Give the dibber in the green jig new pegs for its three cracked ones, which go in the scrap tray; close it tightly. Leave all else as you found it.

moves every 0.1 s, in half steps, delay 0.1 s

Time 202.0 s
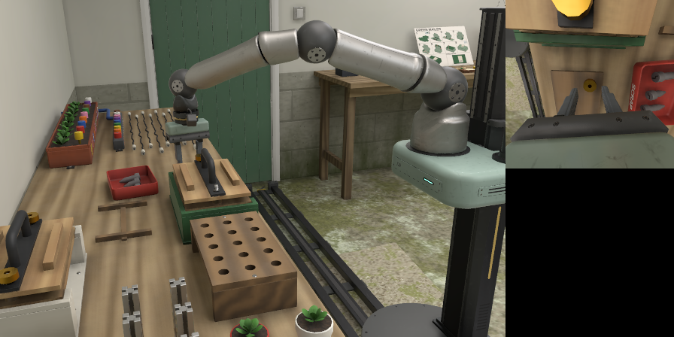C520 R456616572501600500408501462045e539530550

R501538502
R501528502
R500514500
R500504500501498502479
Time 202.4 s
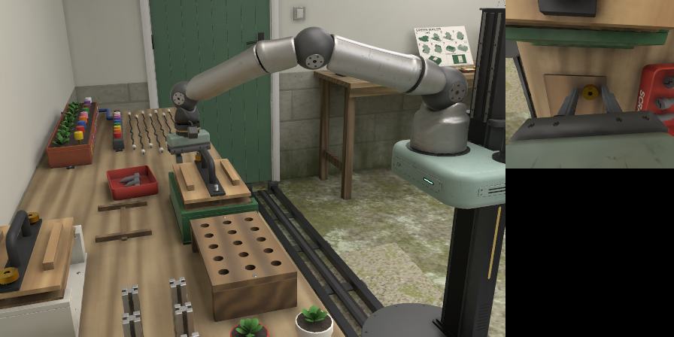C520 R456623572501600500408500462045e538533550

hold
R500498500500500500500
hold
hold
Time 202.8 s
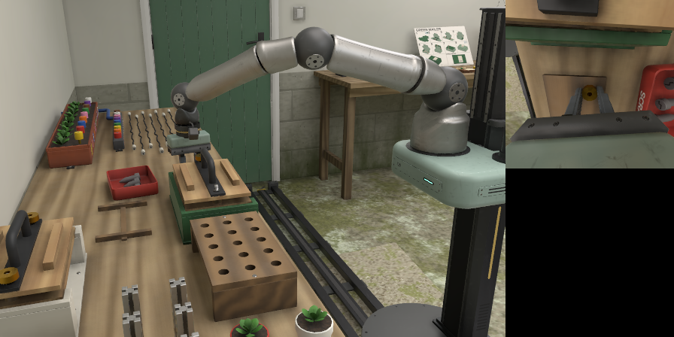C520 R456623572500600500408500461027e538533550

R499500498500500500495
hold
hold
hold
R500482500
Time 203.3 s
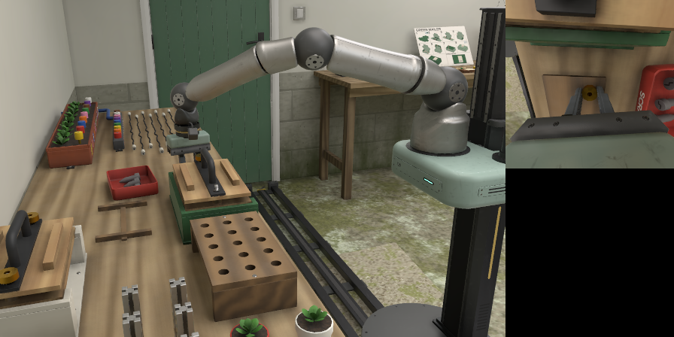C520 R456623572500600500408500461027e538533550

R500462497500496500500
R504440486500480500500
R509424472500458500500
R514414460500430500500e529446484
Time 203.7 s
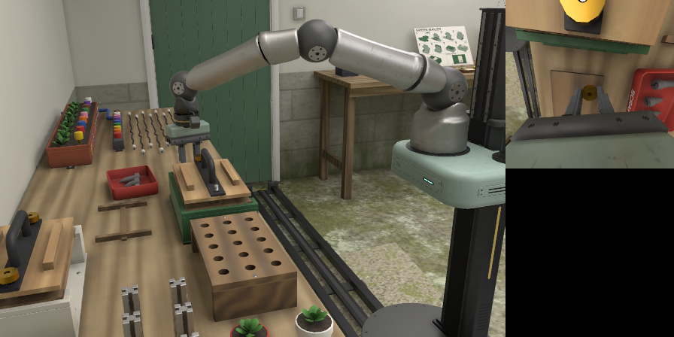C520 R457610569500600500415500447027e541525549

R518414452500408500500
R518420446500398500500
R519424444500396497500
R519430438500394497500
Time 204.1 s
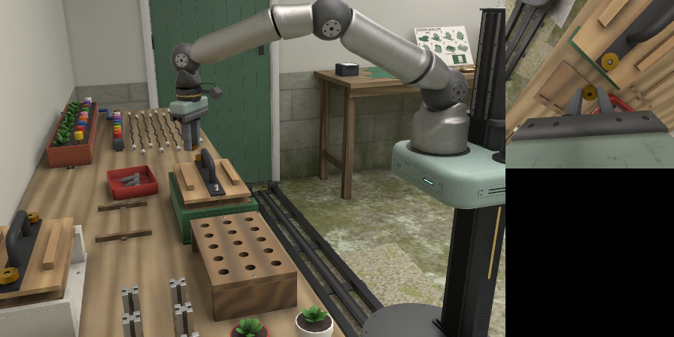C520 R461592557500600500475500403027e548513547

R521436434500394500500
R523442430500394500500
R523450424500394500500e527470486
R525458420500394500500e525476483
